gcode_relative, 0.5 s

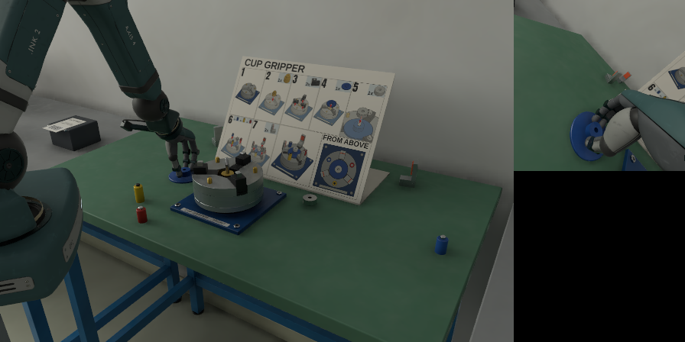R 361 395 22, 0 0 -100, 63 78 0, 26, tips 15 26 124, 24 67 126, 6 67 125. Base. Camera 303 -649 505, 21 88 -43, 97 -25 -3

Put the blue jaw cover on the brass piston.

G91 G1 X0.0 Y0.0 Z0.0 A0.0 B0.0 C0.0 S7.9
M100 (thumb) 1.1 18.5 -4.1
M100 (index) -0.5 -11.6 -2.0
M100 (middle) 0.1 -5.0 -2.1
